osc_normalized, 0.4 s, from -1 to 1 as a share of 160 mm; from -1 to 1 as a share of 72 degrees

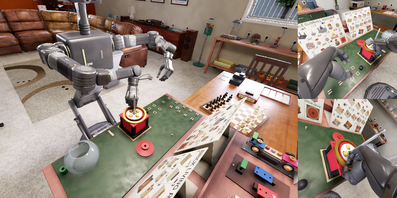R 430 30 122, 4 -6 -100, 71 -70 7, 1, tips 18 33 107, 19 55 109, 7 45 62, -10 43 56, -22 42 51. L 412 273 242, -18 -52 -84, -94 34 0, 27, tips 15 -26 125, 23 -68 125, 6 -68 125, -10 -40 66, -21 -39 59. Base. Camera 918 -409 680, -53 61 -59, 72 69 7

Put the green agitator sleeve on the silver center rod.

[0.000, 0.001, 0.009, 0.000, 0.000, 0.000, 0.70, -0.004, -0.060, 0.001, -0.009, 0.080, -0.003, 0.000, -0.010, 0.038, 0.001, -0.011, 0.019, -0.002, -0.006, 0.019, 0.000, 0.000, 0.000, 0.000, 0.000, 0.000, 0.44, 0.000, 0.000, 0.000, 0.000, 0.000, 0.000, 0.000, 0.000, 0.000, 0.000, 0.000, 0.000, 0.000, 0.000, 0.000, 0.000, 0.000, 0.000]
